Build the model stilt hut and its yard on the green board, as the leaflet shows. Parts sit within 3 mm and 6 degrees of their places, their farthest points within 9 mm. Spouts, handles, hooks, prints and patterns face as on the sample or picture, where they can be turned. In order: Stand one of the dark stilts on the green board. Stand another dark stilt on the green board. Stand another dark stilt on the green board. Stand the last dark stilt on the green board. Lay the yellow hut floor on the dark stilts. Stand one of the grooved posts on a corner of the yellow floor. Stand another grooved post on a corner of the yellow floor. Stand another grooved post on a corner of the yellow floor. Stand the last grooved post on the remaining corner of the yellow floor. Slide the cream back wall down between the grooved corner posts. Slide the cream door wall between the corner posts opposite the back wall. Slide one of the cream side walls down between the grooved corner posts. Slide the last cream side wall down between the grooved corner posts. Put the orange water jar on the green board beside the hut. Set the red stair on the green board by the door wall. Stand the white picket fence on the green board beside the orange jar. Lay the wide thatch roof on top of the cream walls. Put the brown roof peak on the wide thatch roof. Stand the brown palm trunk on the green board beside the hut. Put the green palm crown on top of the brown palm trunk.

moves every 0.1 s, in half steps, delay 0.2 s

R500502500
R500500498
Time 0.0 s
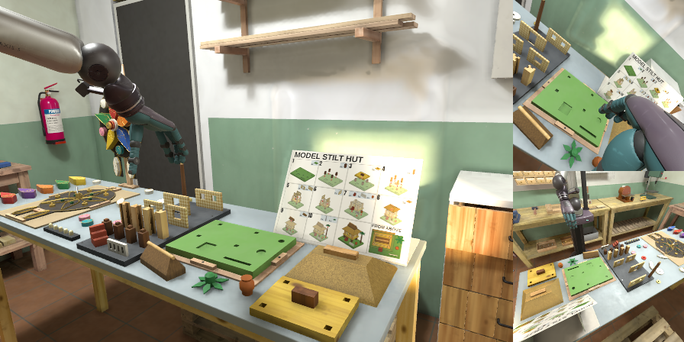C513 R442535444500600500554500584096t515488623i521606624m504606625r487607622l472604602e360451377

R500492498e500490500
R500480498e500478500
R500468500e500464500
R500458500e500454500
R498448500e498448500
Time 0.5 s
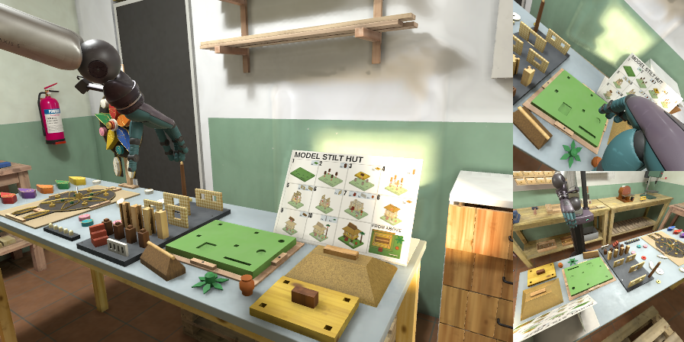C513 R442532444500600500554500584096t515488623i521606624m504606625r487607622l472604602e360448377

R498436498e496446497
R498436500e496446497
R500442500e498446498
R500448500e500446500
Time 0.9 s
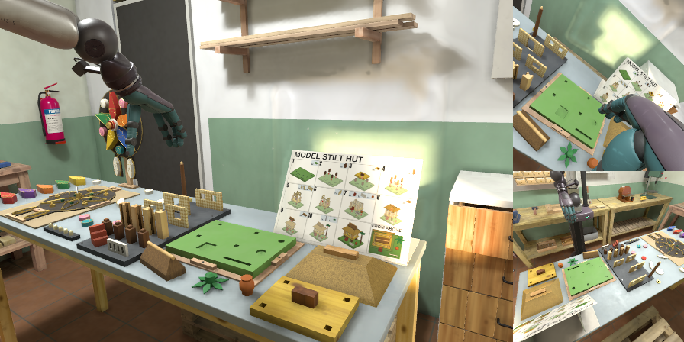C513 R442522444500600500554500584096t515488623i521606624m504606625r487607622l472604602e359439377

R502448498e500446500
R500450498e502446500
R500448500e500446500
R500448500e500446500
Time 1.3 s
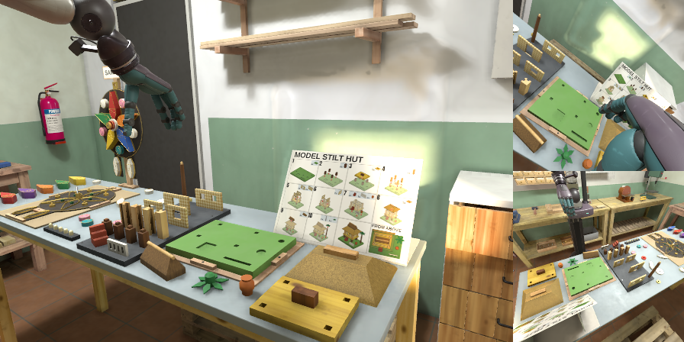C513 R442513444500600500554500584096t515488623i521606624m504606625r487607622l472604602e359432377

R500448500e500446500
R500448498e500446500
R500448498e500446500
R500450498e500446500
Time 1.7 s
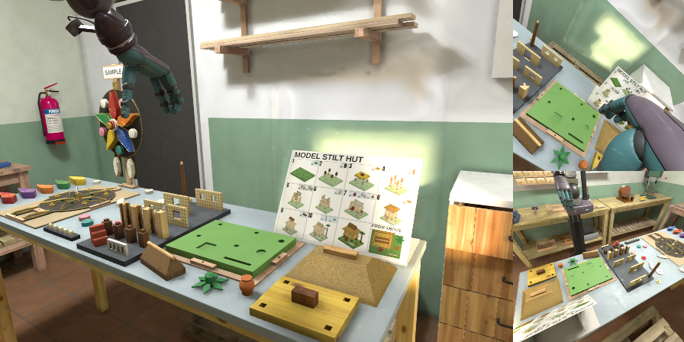C513 R442504444500600500554500584096t515488623i521606624m504606625r487607622l472604602e359423377

R500448500e500446500
R500448500e500446500
R500448500e500446500
R498448500e500446500
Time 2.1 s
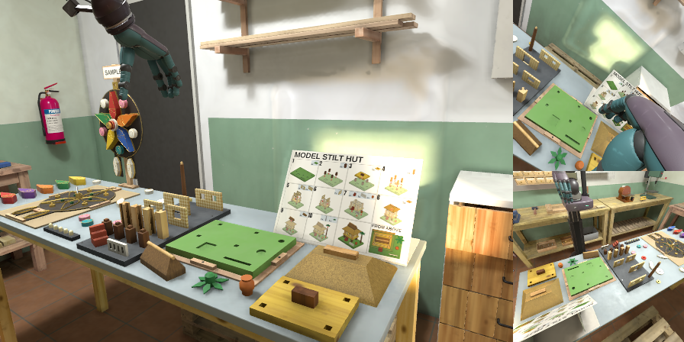C513 R442495444500600500554500584096t515488623i521606624m504606625r487607622l472604602e359414377

R498448498e500446500
R500448498e500446500
R500450498e500446500
R500450500e500446500
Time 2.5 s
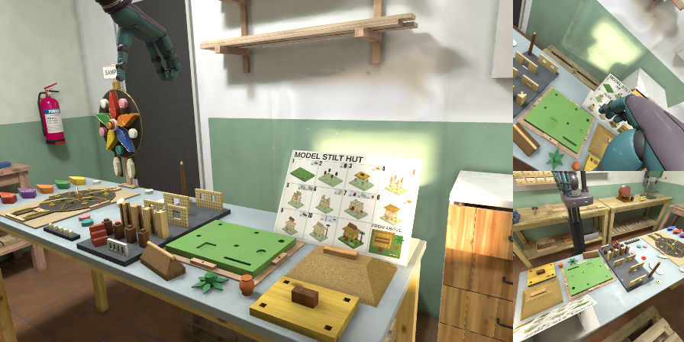C513 R442486444500600500554500584096t515488623i521606624m504606625r487607622l472604602e359405377

R500454500e502446502
R500462500e503446505
R500474498e504460503
R500486498e502476502
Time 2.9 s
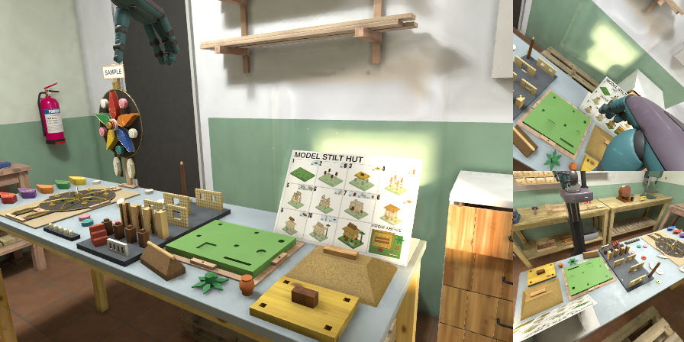C513 R442477444500600500554500584096t515488623i521606624m504606625r487607622l472604602e360394377

hold
hold
hold
hold
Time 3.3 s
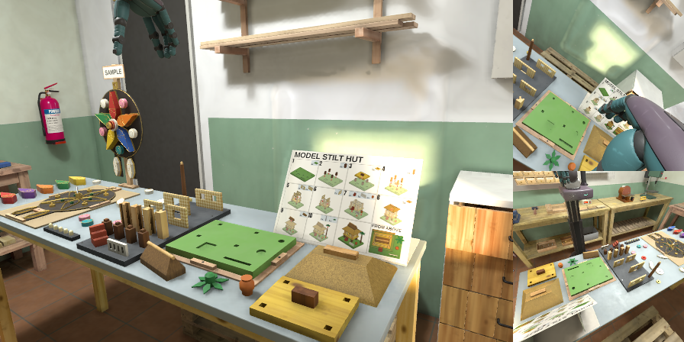C513 R442475444500600500554500584096t515488623i521606624m504606625r487607622l472604602e360390378

B502500500
B510498500
B524495500
B539492501
R505504505 B550491501
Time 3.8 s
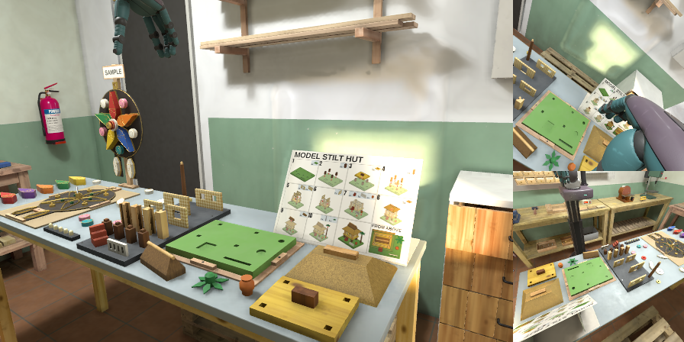C513 R443475444500600500554500584096t515488623i521606624m504606625r487607622l472604602e361391379

B557490501
B560489500
B559489501
B554490501
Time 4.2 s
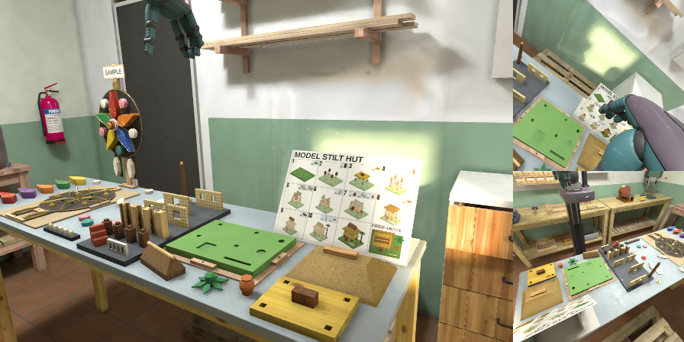C513 R456475458500600500554500584096t515488623i521606624m504606625r487607622l472604602e373391392

B545491501
B533493500
B519496500
hold
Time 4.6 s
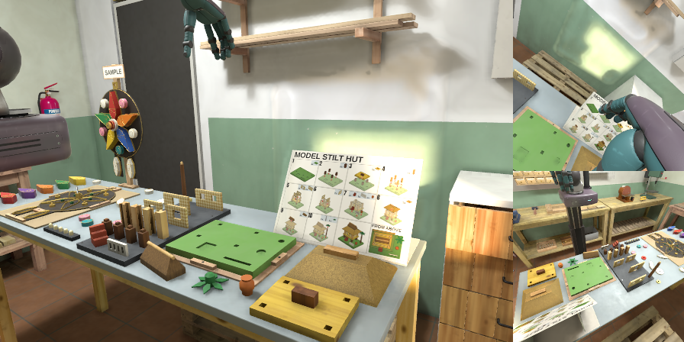C513 R473475477500600500553500585096t515488623i521606624m504606625r487607622l472604602e391391411

hold
hold
hold
hold
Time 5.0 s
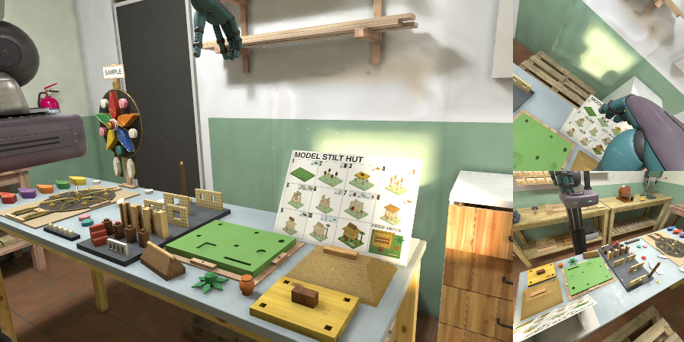C513 R474475479500600500553500584096t515488623i521606624m504606625r487607622l472604602e392391412

hold
hold
hold
R500504500
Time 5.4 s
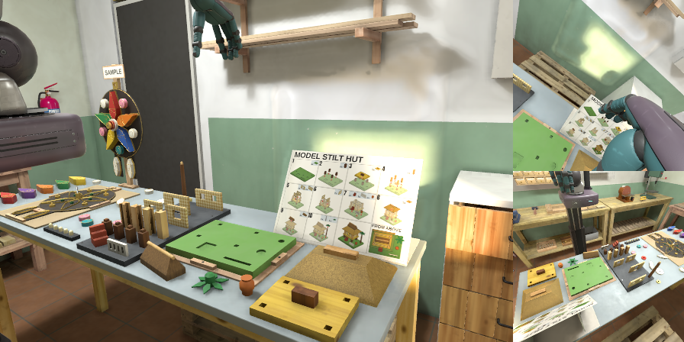C513 R475475479500600500553500584096t515488623i521606624m504606625r487607622l472604602e392391413

R502512502498500500500
R505524509
R508540515496500497500
R509556521494498497500
R510570526493498495500
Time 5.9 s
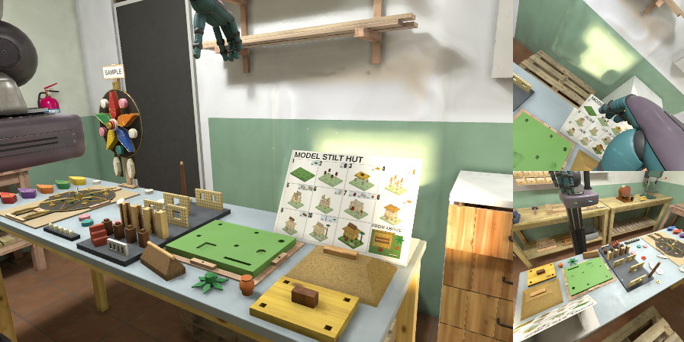C513 R475476479500600499554501584096t515488623i521606624m504606625r487607622l472604602e393391413

R510586530491498495500
R509600534491496495500e560512547
R505614535489496494500e570518550
R499626534489496494500e579524554
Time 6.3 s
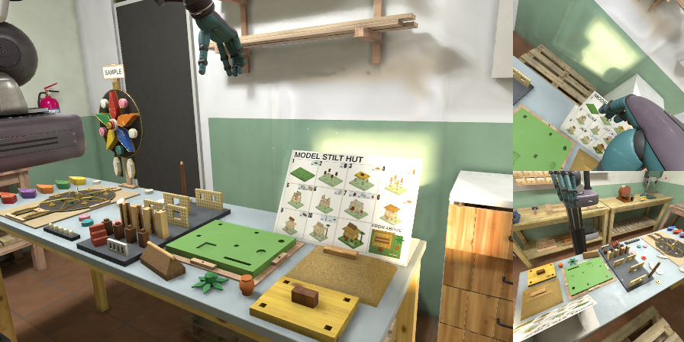C513 R477487484502600495553503585096t515488623i521606624m504606625r487607622l472604602e399391419

R491636533491494495500
R481644534491494495500
R471652530493492495500
R458656528495492495500
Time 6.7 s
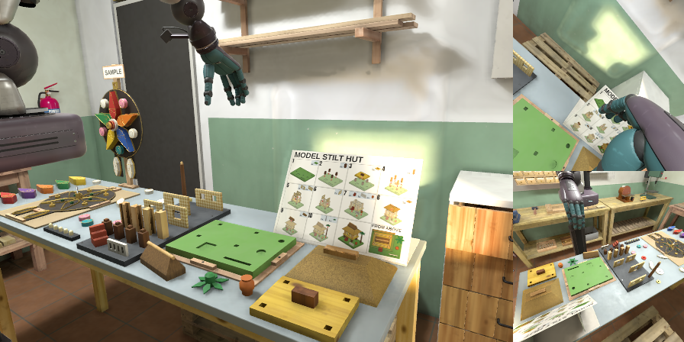C513 R477507489505599489551507586096t515488623i521606624m504606625r487607622l472604602e412395429

R446656523497492495500
R437652519498492498500
R423646515
R413636514502494500500e594596548
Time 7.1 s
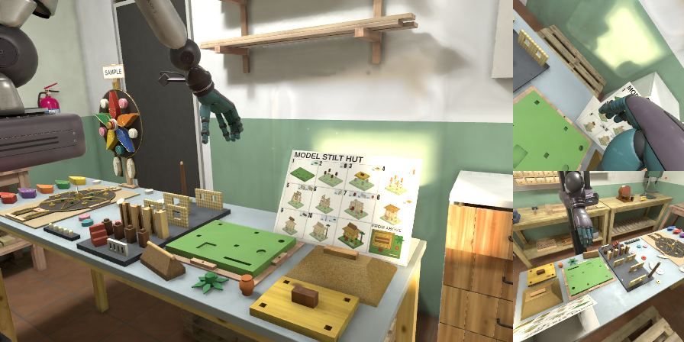C513 R470536495509598485547510588096t515488623i521606624m504606625r487607622l472604602e432408442

R404626511504496503500e591604539
R400614508506498503500e591610531
R395600503508500503500e583614528
R393586501510502503500e574616523
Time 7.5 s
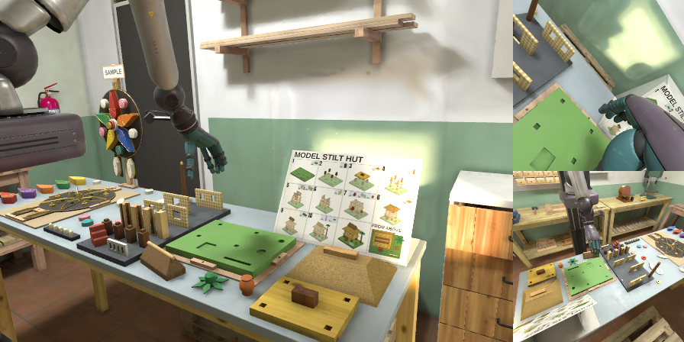C513 R456559497509599486544509589096t515488623i521606624m504606625r487607622l472604602e447424450

R395570501512502504500e566618515
R399558500511506506500e557616510
R405544501511506506500e550612505
R411534498509508505500e540608502
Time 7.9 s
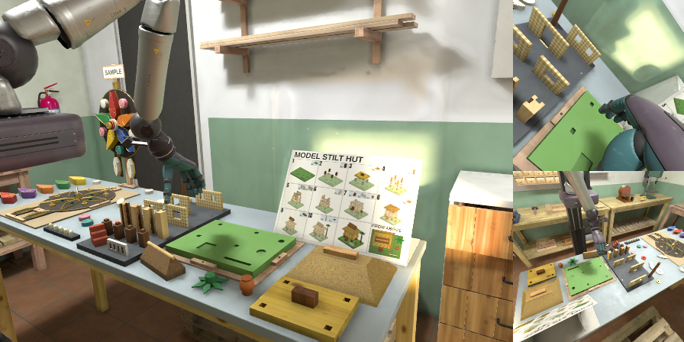C513 R438573498507599490544506589096t515488623i521606624m504606625r487607622l472604602e459444454

R420524497507510505500e533602499
R430516496507510505500e527596494
R438510495507510505500e521586493
R448506497508510503500e517574494
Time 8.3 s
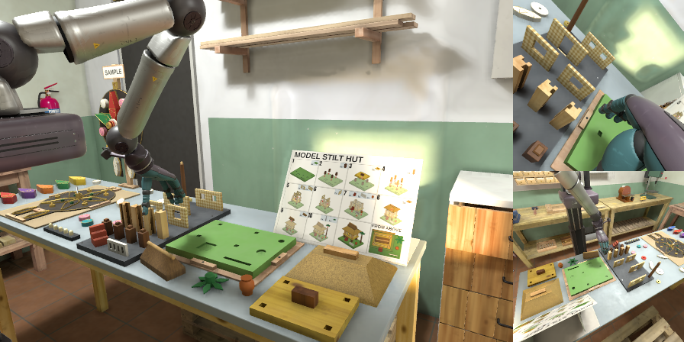C513 R425578498504600495548503588096t515488623i521606624m504606625r487607622l472604602e464457454

R458504496506510503500e511564495
R468500497504508503500e509548493
R476500497e503536496
R484500498502504502500e502520498
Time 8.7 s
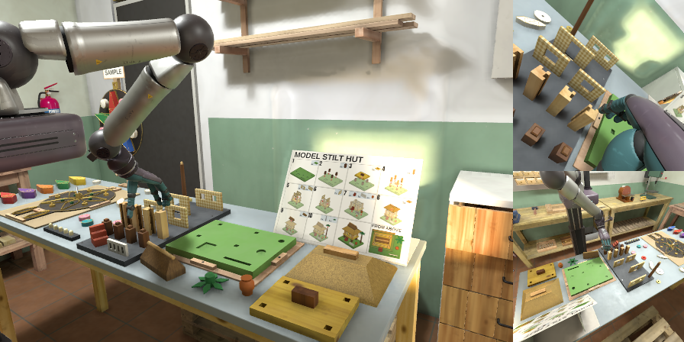C513 R415579497501600499553500585096t515488623i521606624m504606625r487607622l472604602e467471453

Re500510500
hold
hold
hold
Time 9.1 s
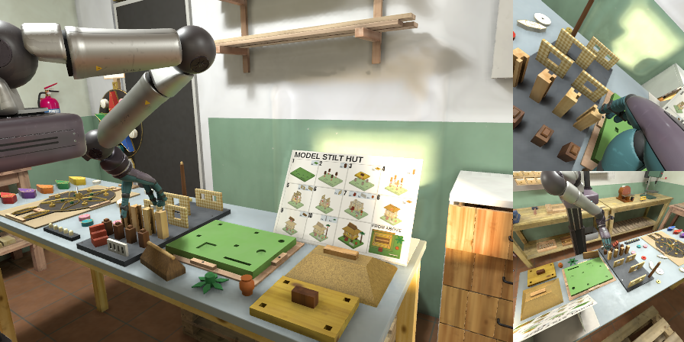C513 R412579497500600500556500583096t515488623i521606624m504606625r487607622l472604602e467475453

R500502498
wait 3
R499504496
hold
hold
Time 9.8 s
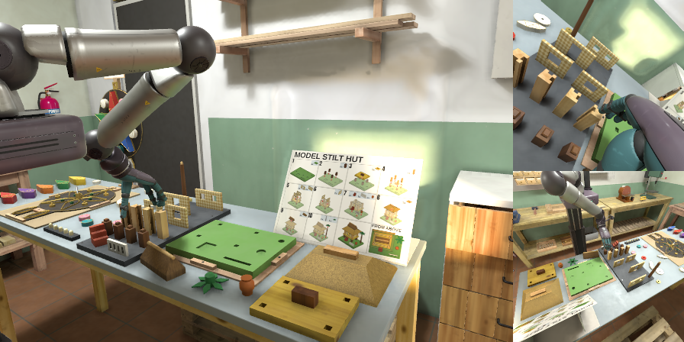C513 R412579497500600500556500583096t515488623i521606624m504606625r487607622l472604602e467475453

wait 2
Rm500497500
Ri498500500m500480498r500487501l500497502
Ri496500500m500453483r500460494l502476507
Ri495500500m502445459r502439468l506444494
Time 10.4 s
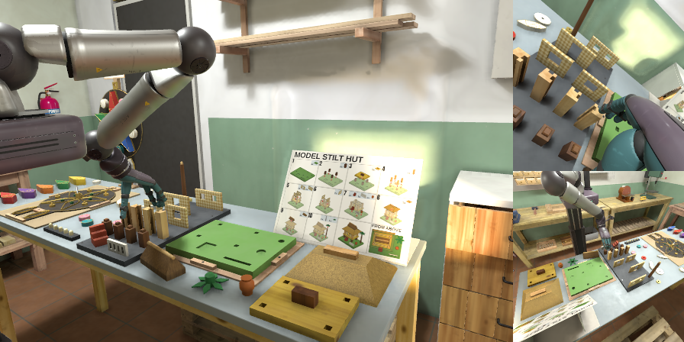C513 R412579497500600500556500583096t515488623i521606624m504606625r487607622l472604602e467476453

Rm503461454r503450451l507439465
Ri498500500m502485468r502477453l504463454
Rl501491465
Rm500500496r500500491l500500488
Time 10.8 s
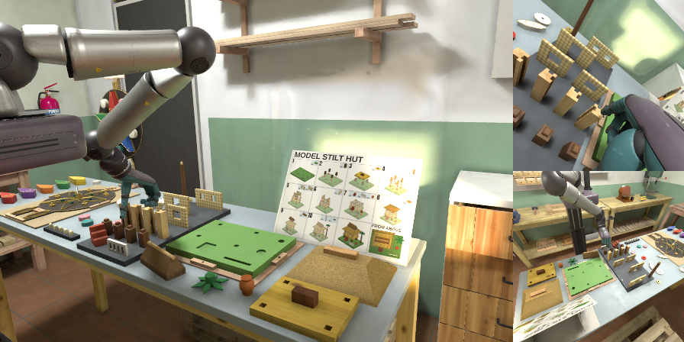C513 R412579497500600500556500583072t515488623i516604624m506545582r490541582l478540584e467476453

Rt500502501i500498501l501501495
R498510500t500512501i500489501
R498522500500498498500
R498534500t500513501i500487501
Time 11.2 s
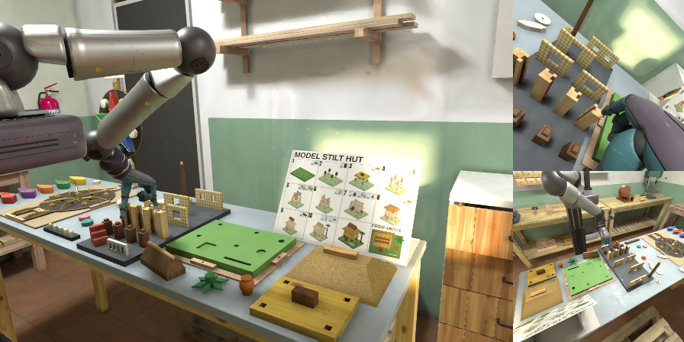C513 R412579497500600500556500583070t515489623i516604624m506544574r490540566l479538561e467476453

R498540500i500487500e499534504
R498544498t500506499i500487500
R500544498t500509500i500489500
R500544498t500510500i500490500
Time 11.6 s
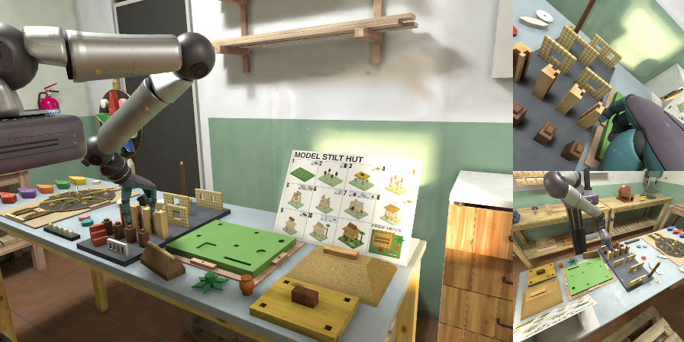C513 R412584497500600500555500584046t515503625i516585626m506544574r490540566l479539560e467481454

R500542500t500509500i500495500
R500542500t500508500i500496500
R498542500t500499500i500497500
R498542498t501509498i501486497m500500498r500500498l500500498e496532501
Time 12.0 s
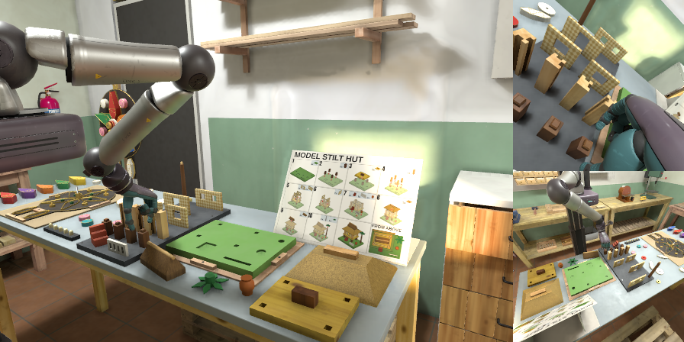C513 R412590497501600500555500584031t515513625i516575625m506544574r490540566l479539560e466485455

R498540498t500504500i499499500m500499500r500500499l500500499e496532499
R500530498t501514498i501490498m500500499r500500499l500500499
R500518498t499500500i499507501m500500501r500500501l500500501
hold
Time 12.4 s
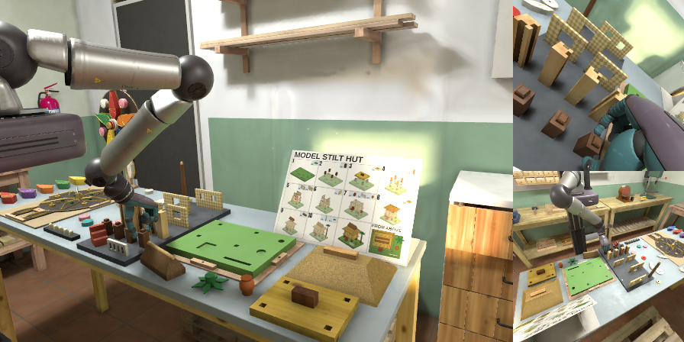C513 R412597497500600500555500584020t516520624i516566624m506544573r490540565l479539559e465490455

hold
hold
hold
Rt500505500i500496500
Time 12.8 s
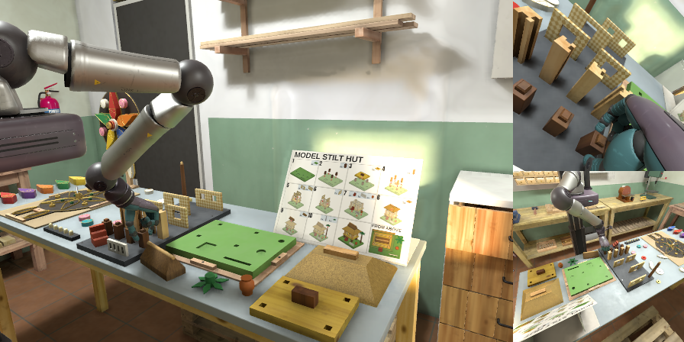C513 R412599497500600500555500584022t515521624i515573625m506544574r490540566l478539560e464492455

hold
Ri500496500
Rt500504500i500496500
Ri500496500
Rt500503500i500496500
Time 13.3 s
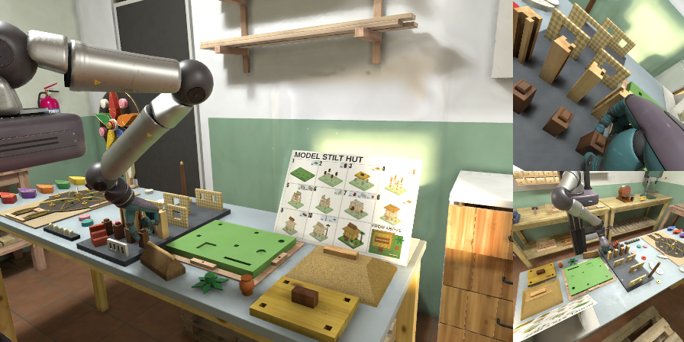C513 R412599497500600500555500584016t515526624i515569625m506544574r490540566l478539560e464492455

Rt500503500i500496500
Rt500503500i500496500
Rt500503500i500495500
Rt500504499i500496499
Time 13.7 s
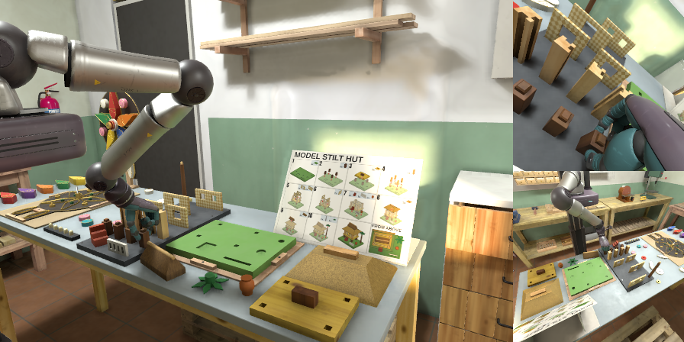C513 R412599497500600500555500584011t515529624i515565625m506544574r490540566l478539560e464492455

Rt501510497i502490497m500500497r500500497l501500498
Rt502517495i503484494
R498498498t501516495m500500497r500500497l501501497
R498484498t501517495i502484495m500500497r500500497l501501497
R502462498m500500497r500500497
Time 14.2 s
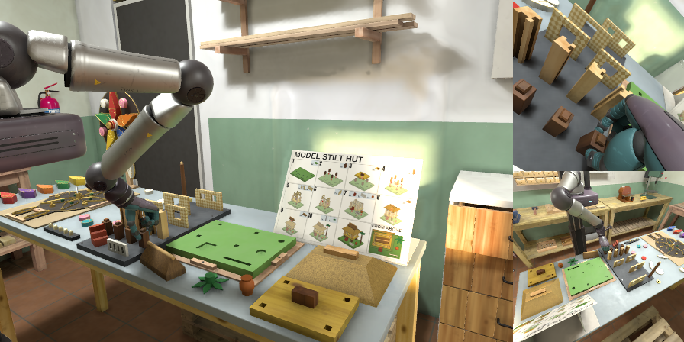C513 R412599497500600500555500584008t515530624i516563625m506544572r490540564l479539558e464492455

R510434501m500500497r500500497l500500498e516440488
R526418502m500500497r500500497l500500498e522420475
R557416508
R589432511m500500497r500501497l500501498e531396436
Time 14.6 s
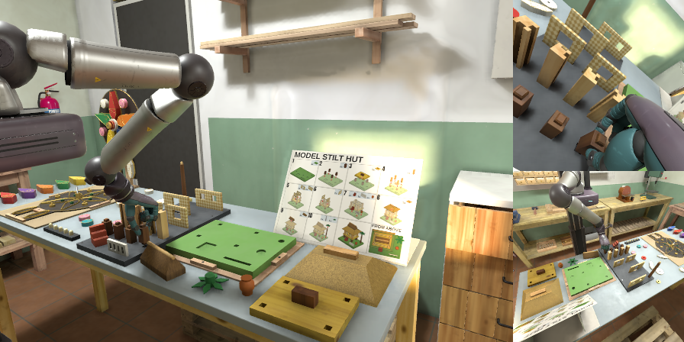C513 R413592497500600500555500584008t515530624i516563625m507544568r490540560l479540555e466484454

R617460515e529412425
R629486514t502516495m500500497l500501498e525432425
R637504515e520450432
R639512516m500501498r500501499l500501499e514460443
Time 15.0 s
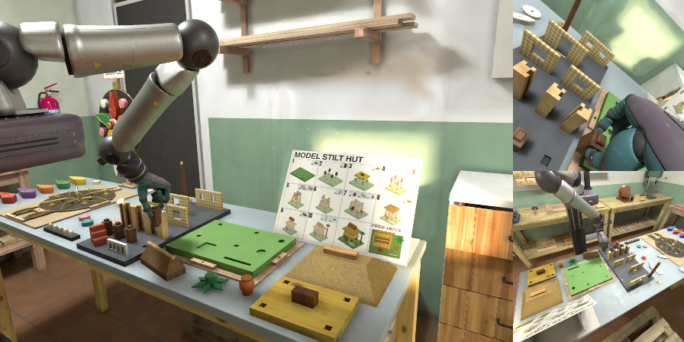C513 R424582499501600500555500584008t515530624i516563625m507544565r490541557l478541553e470471446

R639514516500502500500e511468453
R637514515e507478463
R637512517r499502499e504484474
R635512517e503490482
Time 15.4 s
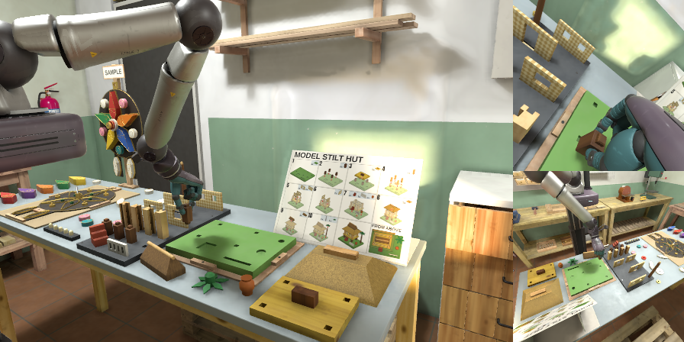C513 R448583502500600500555500584008t515531624i516563625m507545563r490542556l478542551e473464436

R637514517500500500500e501494490
R637514517
R635520517
R623526515
